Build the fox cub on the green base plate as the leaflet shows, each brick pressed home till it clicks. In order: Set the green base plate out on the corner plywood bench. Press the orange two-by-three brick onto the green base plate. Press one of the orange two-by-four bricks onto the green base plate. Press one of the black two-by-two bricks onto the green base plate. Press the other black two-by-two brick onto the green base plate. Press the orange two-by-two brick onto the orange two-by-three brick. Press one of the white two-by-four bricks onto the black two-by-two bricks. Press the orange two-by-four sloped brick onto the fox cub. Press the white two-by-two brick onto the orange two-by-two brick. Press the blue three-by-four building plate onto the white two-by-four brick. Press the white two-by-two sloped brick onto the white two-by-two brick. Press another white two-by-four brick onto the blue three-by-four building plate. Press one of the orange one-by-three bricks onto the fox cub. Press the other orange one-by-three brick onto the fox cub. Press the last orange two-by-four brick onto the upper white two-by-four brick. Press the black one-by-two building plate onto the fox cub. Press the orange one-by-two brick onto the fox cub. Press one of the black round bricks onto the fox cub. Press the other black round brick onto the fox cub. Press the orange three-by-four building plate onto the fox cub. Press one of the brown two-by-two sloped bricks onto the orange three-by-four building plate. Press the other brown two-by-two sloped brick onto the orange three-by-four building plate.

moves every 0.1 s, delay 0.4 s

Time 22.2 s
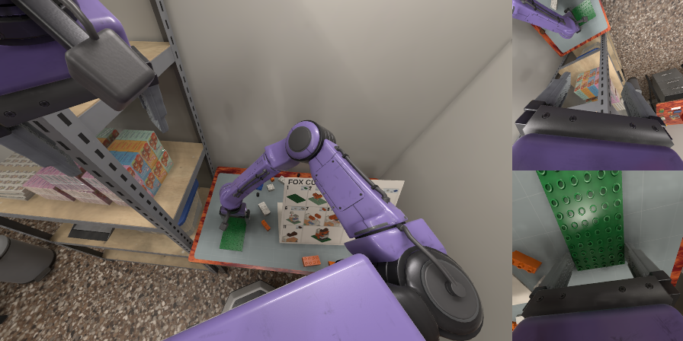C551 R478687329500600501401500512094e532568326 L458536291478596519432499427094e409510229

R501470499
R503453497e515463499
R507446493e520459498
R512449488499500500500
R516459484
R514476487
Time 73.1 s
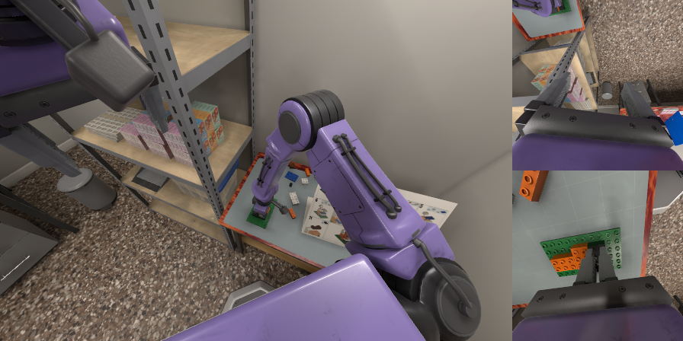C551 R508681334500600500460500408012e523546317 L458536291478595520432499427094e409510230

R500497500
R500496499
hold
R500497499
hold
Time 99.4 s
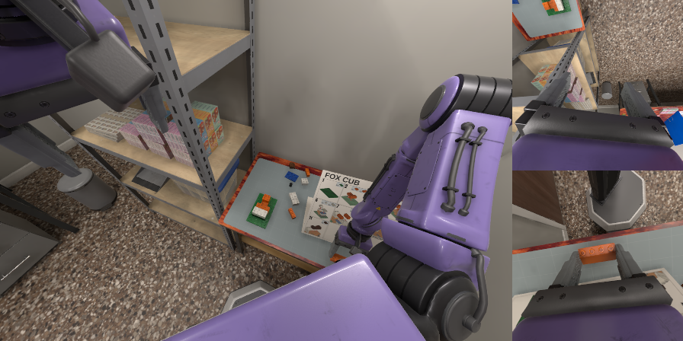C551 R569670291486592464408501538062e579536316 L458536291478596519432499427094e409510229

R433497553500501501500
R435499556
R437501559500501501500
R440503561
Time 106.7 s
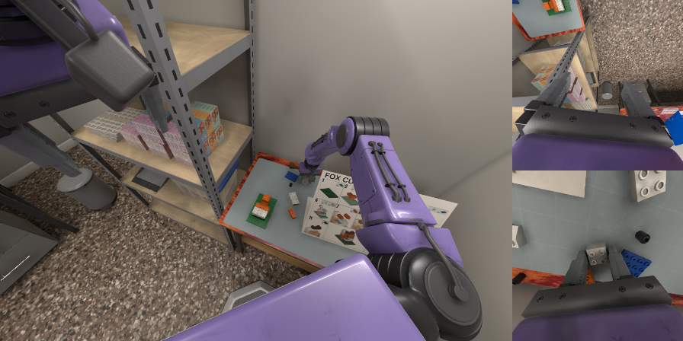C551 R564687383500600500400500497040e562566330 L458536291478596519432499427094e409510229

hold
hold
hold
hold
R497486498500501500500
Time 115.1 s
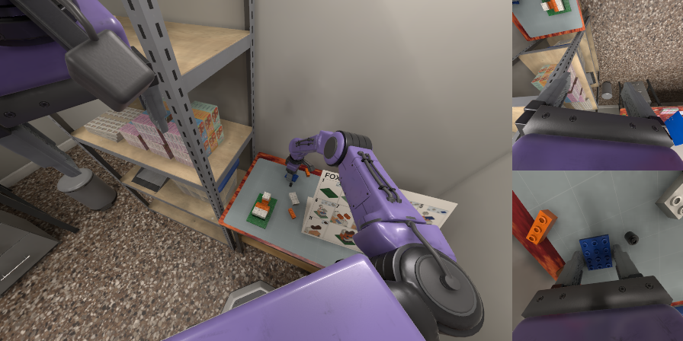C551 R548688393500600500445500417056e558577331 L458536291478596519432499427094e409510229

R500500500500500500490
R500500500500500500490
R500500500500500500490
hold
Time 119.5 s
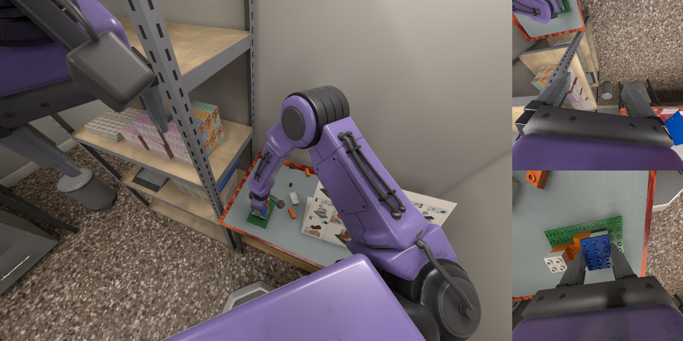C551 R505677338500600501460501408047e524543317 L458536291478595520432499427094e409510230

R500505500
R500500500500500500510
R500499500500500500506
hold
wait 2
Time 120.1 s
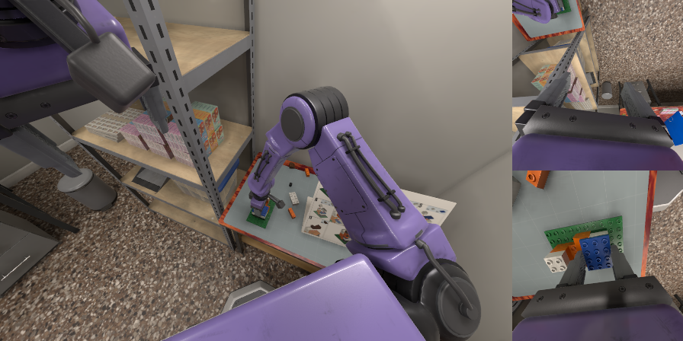C551 R505677337500600501460501408057e524543316 L458536291478596519432499427094e409510229

hold
hold
hold
hold
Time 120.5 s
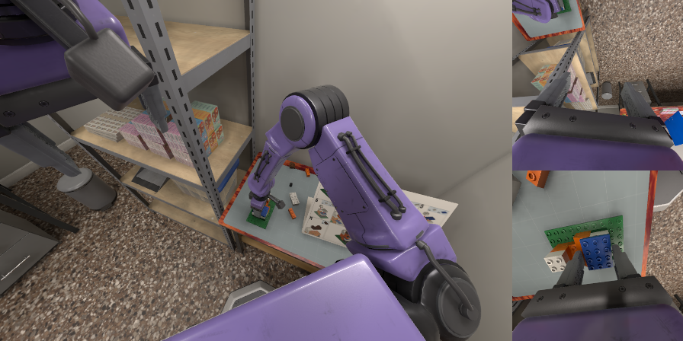C551 R505676337500600501460501408053e524542315 L458536291478596519432499427094e409510229

hold
hold
R500494500
R500489500
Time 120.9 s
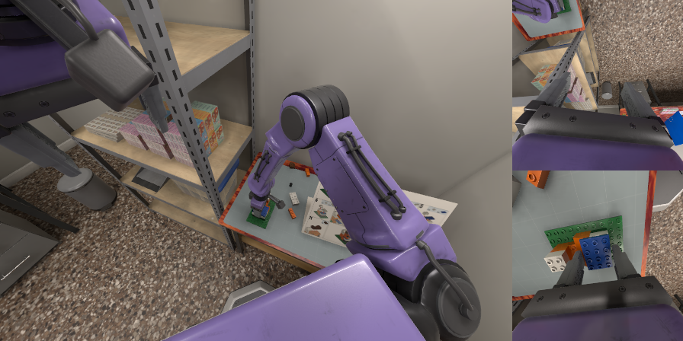C551 R505676337500600501460501408053e524542315 L458536291478596519432499427094e409510229

R500489501
R500494500499500500500
R500498500
hold
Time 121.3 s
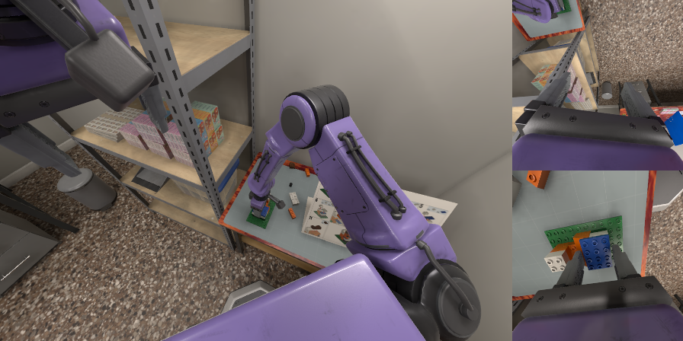C551 R505675337500600501460501408053e525541315 L458536291478596519432499427094e409510229

hold
R500500500500500500469
hold
hold
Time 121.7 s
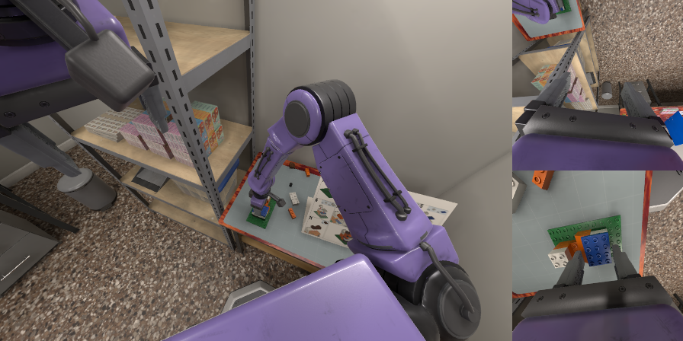C551 R505673337500600500460500408053e526540315 L458536291478596519432499427094e409510229

hold
hold
R500503501
R500507500
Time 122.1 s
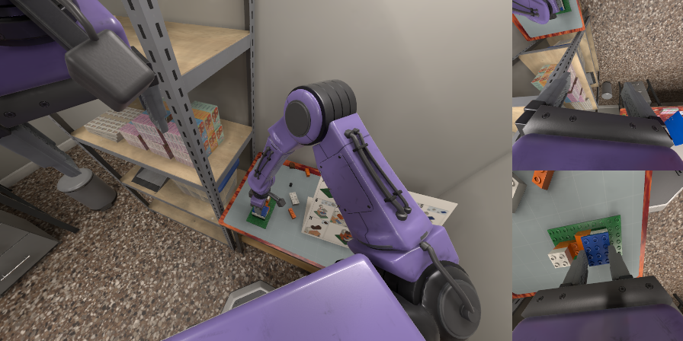C551 R505673337500600500460500408022e526540315 L458536291478596519432499427094e409510229

R500513500
R501516499
R501517499
hold
hold
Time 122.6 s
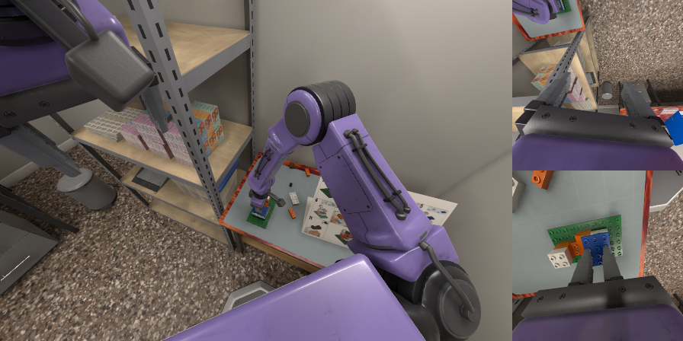C551 R505674337500600500460500408022e526541315 L458536291478596519432499427094e409510229

hold
hold
hold
R500505500
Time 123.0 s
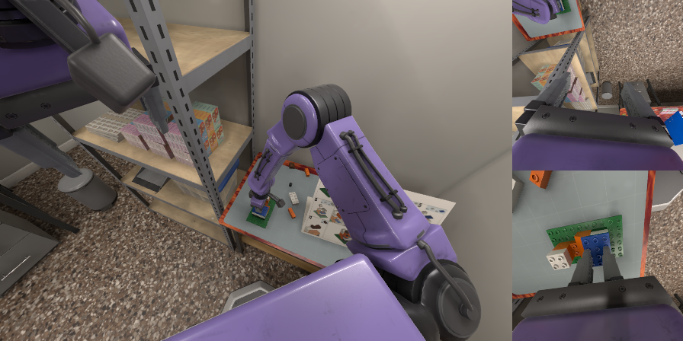C551 R505675339500600501460501408022e525542317 L458537291478595520432499427094e409510230

R500497500
R500496500
hold
hold
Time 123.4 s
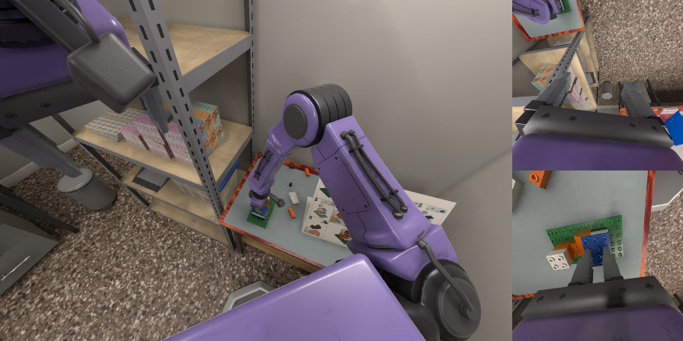C551 R505675339500600500460500408022e525542317 L458536291478595520432499427094e409510230

hold
hold
hold
R509488505500497500519
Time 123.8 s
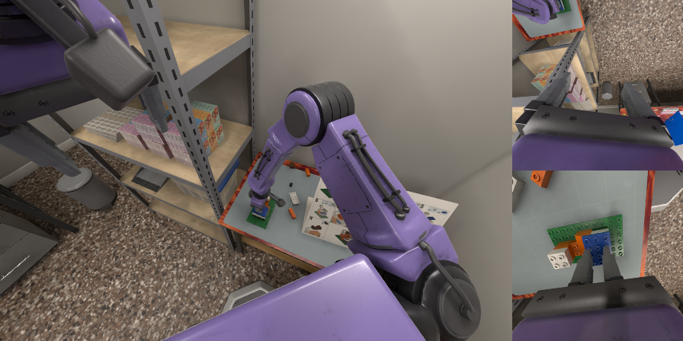C551 R505674337500600500460500408022e526541315 L458536291478596519432499427094e409510229

R519475509500493500500
R531461516500488500500
R539455522500484500500
R545453531500480500500
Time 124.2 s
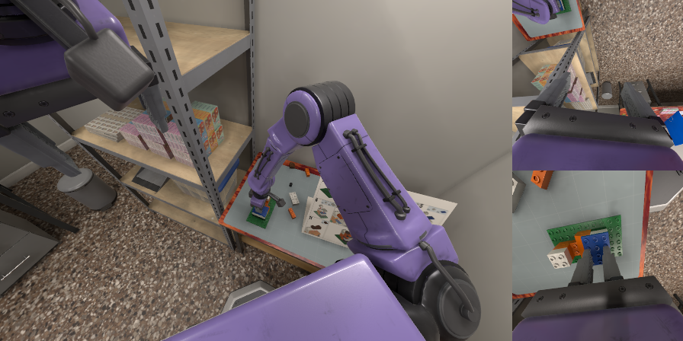C551 R505673337500600500461500408029e526540315 L458536291478596519432499427094e409510229

R547454537500477500500
R549458542500474500500e563487497
R550462545500472500500
R552467547500470499500
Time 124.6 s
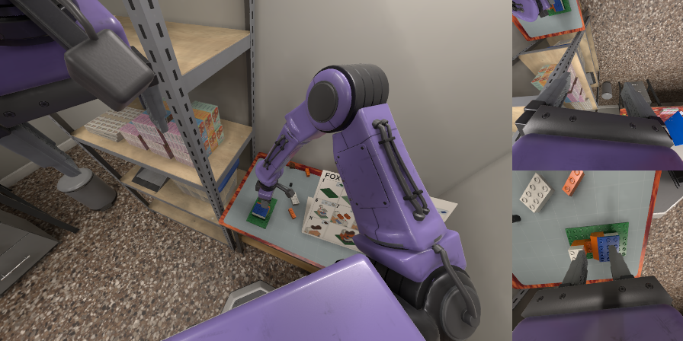C551 R517659345500600500477500403041e542530314 L458536291478596519432499427094e409510229

R555472546500469499500
R559478544500468499500
R563483541500467500500
R567491534500467500500
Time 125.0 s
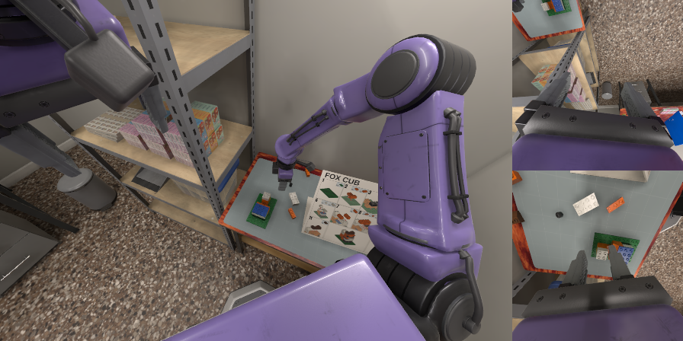C551 R533646359499600500508500400041e563527313 L458536291478596519432499427094e409510229

R571499525500467500500
R573510513501468499500
R572520503501468499500
R568531493501470499500
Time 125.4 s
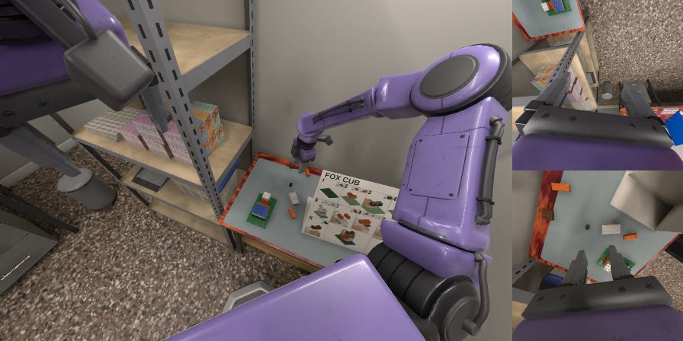C551 R553639373499600500544500410041e582533313 L458536291478596519432499427094e409510229

R563540486500471500500
R554550483500473500500
R545558483500475500500e528540492
R532562486500478499500e517541500
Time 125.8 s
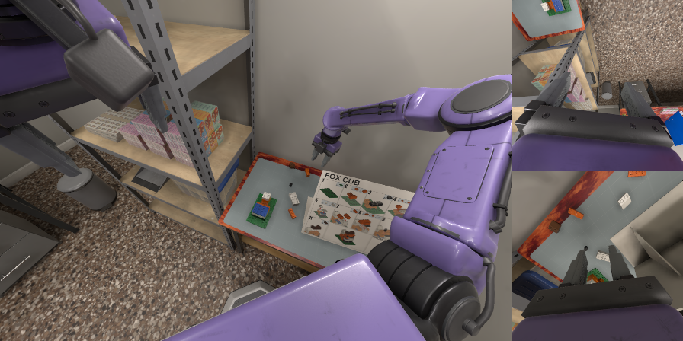C551 R575643377500600500571500429041e598542310 L458536291478596519432499427094e409510229

R522561489501482499500e507537506
R512555494501487499500
R506546497501491500500
R501529499
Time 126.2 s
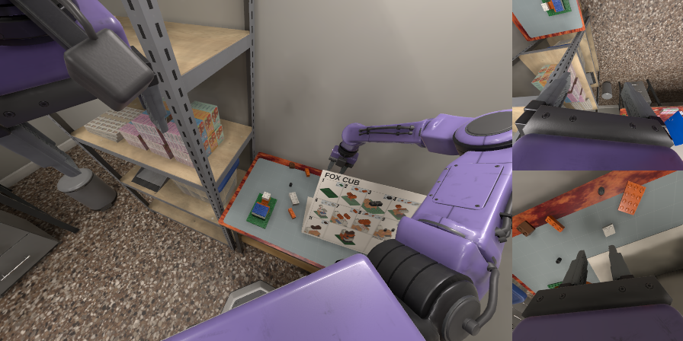C551 R594662371499600499590500457041e608555307 L458536291478596519432499427094e409510229

R499515500
R499504500
hold
hold
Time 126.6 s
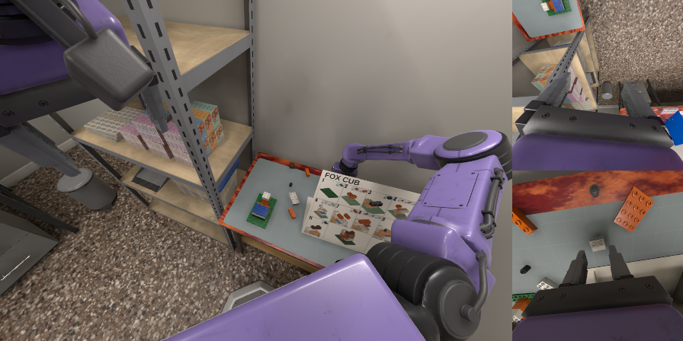C551 R597679369500600500595500469041e606564311 L458536291478596519432499427094e409510229

hold
R500505500500499500500
R500510499
R500516499
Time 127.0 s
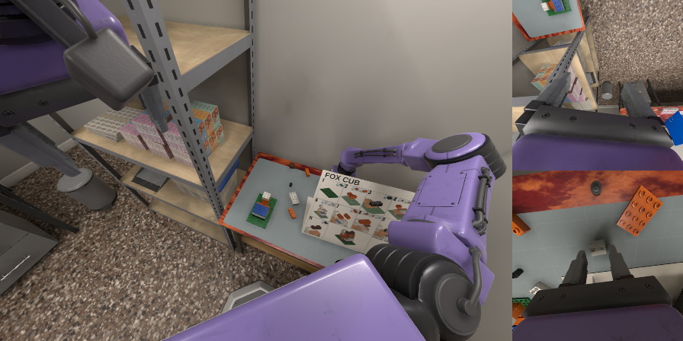C551 R597680369500600500595500470041e606565311 L458536291478596519432499427094e409510229

R499518499
R499515500
R500510500
hold
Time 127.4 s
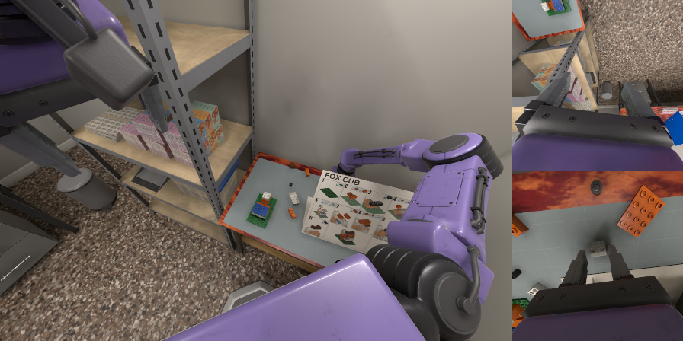C551 R597682369500600500596500470041e605566312 L458536291478596519432499427094e409510229

hold
R500500500
R500500500500500500460
hold
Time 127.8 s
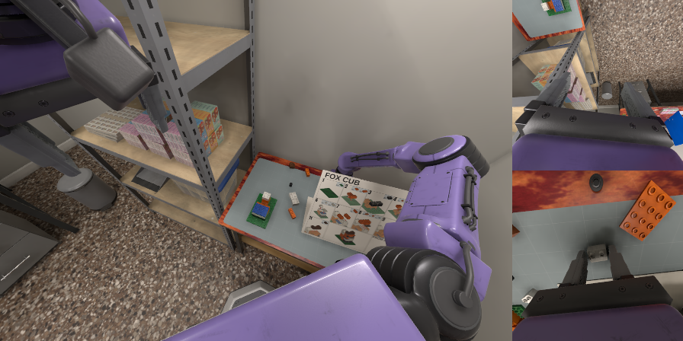C551 R597687369500600500596500471041e604569314 L458536291478596519432499427094e409510229

hold
hold
hold
hold
R496485500
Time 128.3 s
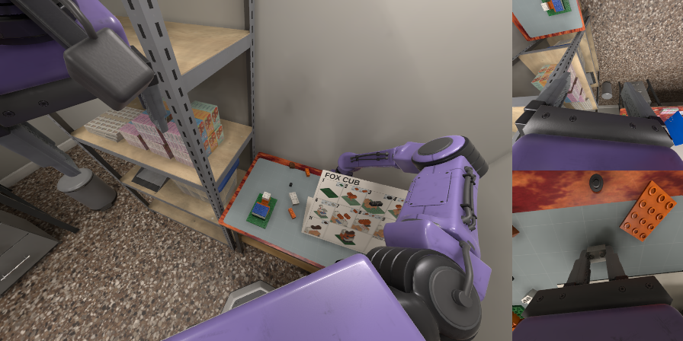C551 R597687369500600500596500471030e604569314 L458536291478596519432499427094e409510229

R489471502
R473459505500501500500
R456459506500502500500
R441464507
R432470506499502500500
R427477503499503500500e466478518
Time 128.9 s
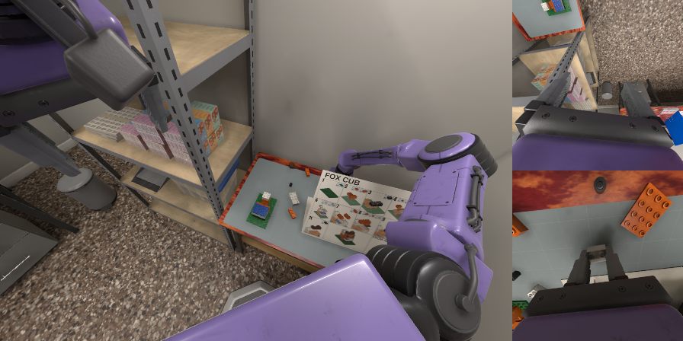C551 R594679370500600500595501470030e604564312 L458536291478596519432499427094e409510229

R424482499e463482518
R423487494500503500500
R423490489500503500500
R424493484500504500500
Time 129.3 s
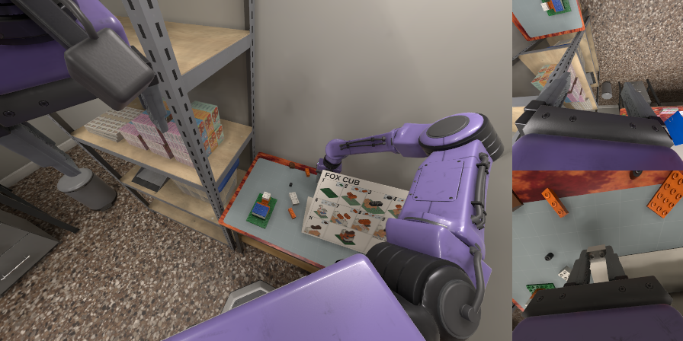C551 R570668372500600500594500467030e596555316 L458536291478596519432499427094e409510229

R425495480
R427498475500503501500
R431499473500502501500
R438502472500502501500
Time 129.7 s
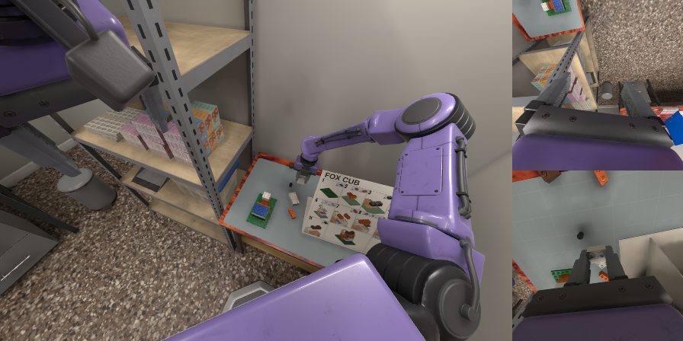C551 R544664368501600500593499464030e581549322 L458536291478596519432499427094e409510229

R446504473
R460510479500501500500
R473513485
R486512492
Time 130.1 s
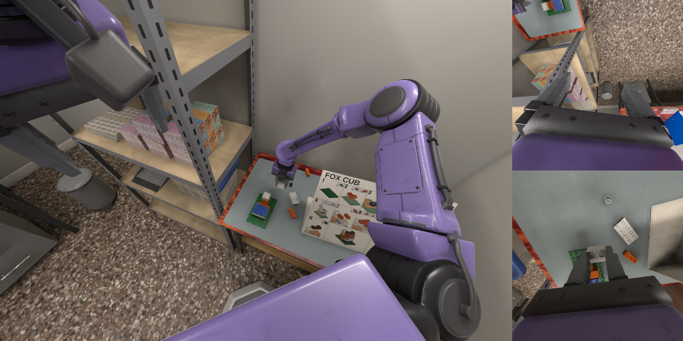C551 R522664359500600500592500461030e564545324 L458536291478596519432499427094e409510229

hold
hold
hold
hold
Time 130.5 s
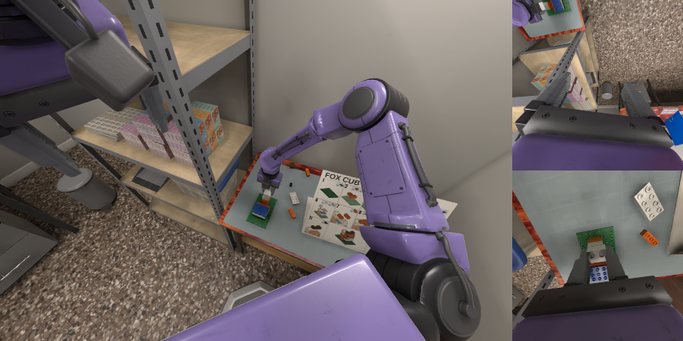C551 R513668354500600500592500460030e554546325 L458536291478596519432499427094e409510229

hold
hold
hold
hold
R500501499
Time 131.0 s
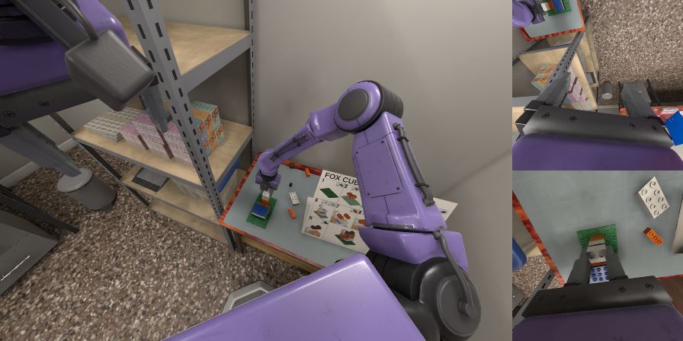C551 R512668354500600500592500461030e553546325 L458536291478596519432499427094e409510229

hold
R500502499
R500503500
R500505500
R500507500
R500509500
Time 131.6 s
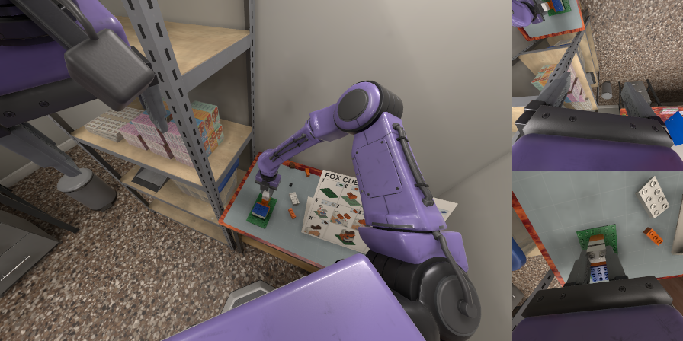C551 R512669354500600500592500461030e553546325 L458536291478596519432499427094e409510229

R500511500
hold
R500509500
hold
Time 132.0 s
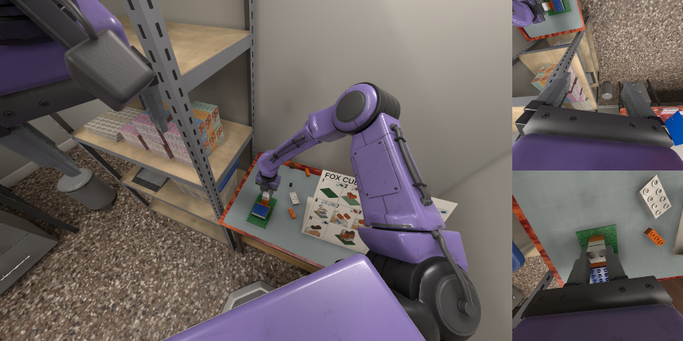C551 R512670354500600500592500461030e553547326 L458536291478596519432499427094e409510229

hold
R500504500
R500500500500500500510
R500499500500500500507
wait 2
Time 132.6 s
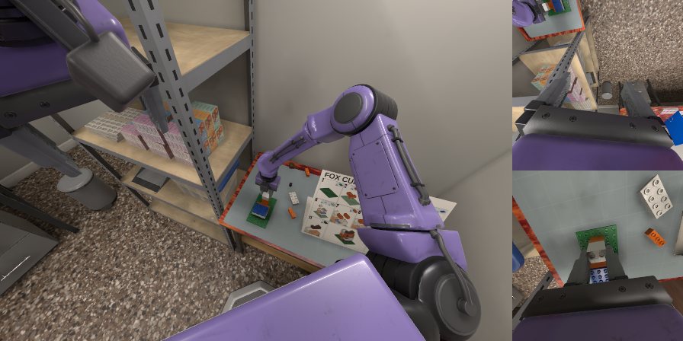C551 R512671355500600501592500461030e552548327 L458536291478595520432499427094e409510230

hold
hold
hold
hold
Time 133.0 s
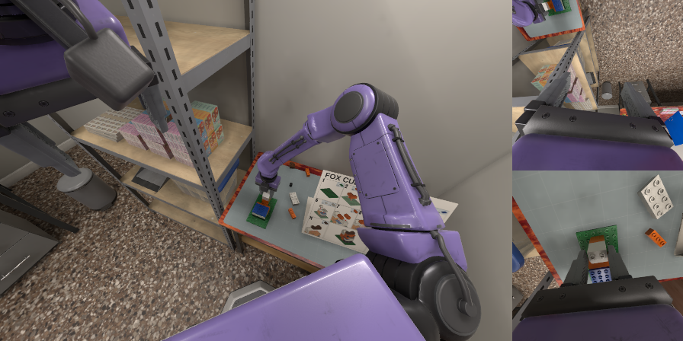C551 R512671354500600501592500461037e552547325 L458536291478596519432499427094e409510229

R503489507500502500500e509496499
R507480515501506500500e514493498
R516478532502515499500
R526486546503524498535
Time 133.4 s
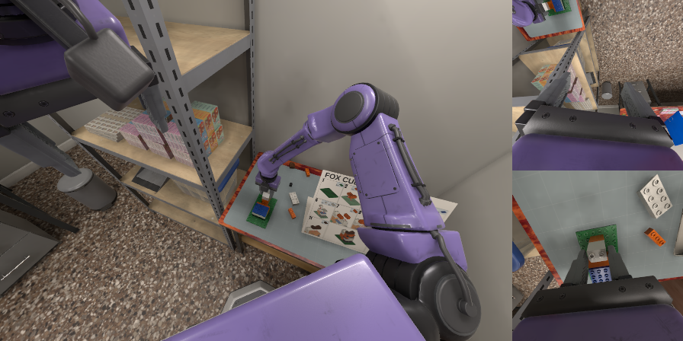C551 R512670354500600501592500461037e552547326 L458536291478596519432499427094e409510229

R541496550503534497500
R552503541504540496500
R558510513504544496500
R558514484504544495500
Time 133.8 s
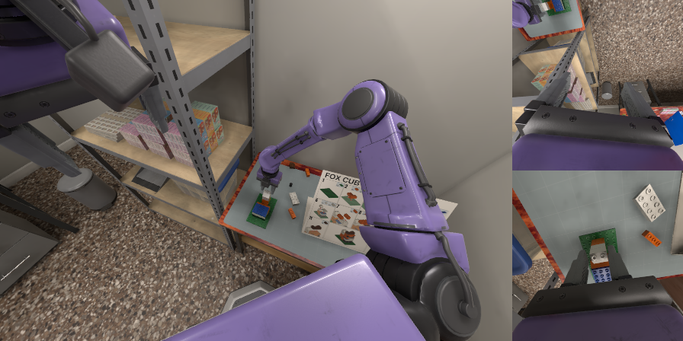C551 R517665363501600502586500448037e557546326 L458536291478596519432499427094e409510229

R551520463503539495500
R541523456502533495500
R528529464501524496500
R517531477500516497500
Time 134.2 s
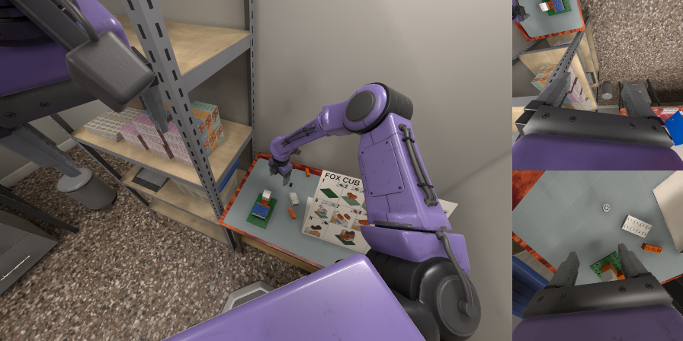C551 R532666371506600504557500418072e558545325 L458536291478596519432499427094e409510228

R508524489500508499500
hold
hold
R500500499
